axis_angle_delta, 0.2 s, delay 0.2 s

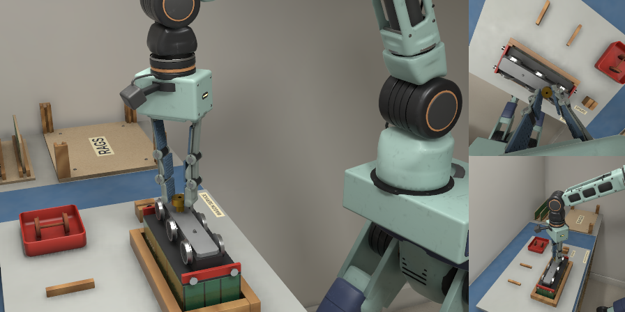R 481 -76 155, -1 0 -100, 53 -85 -1, 25. Base. Camera 938 696 568, -55 -75 -37, -81 59 0

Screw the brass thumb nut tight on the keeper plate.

position: -0.1 -0.1 -0.1; rotation: 0.08 -0.01 -1.00 0.9; gripper: 4.0
base: 0.0 0.0 0.0
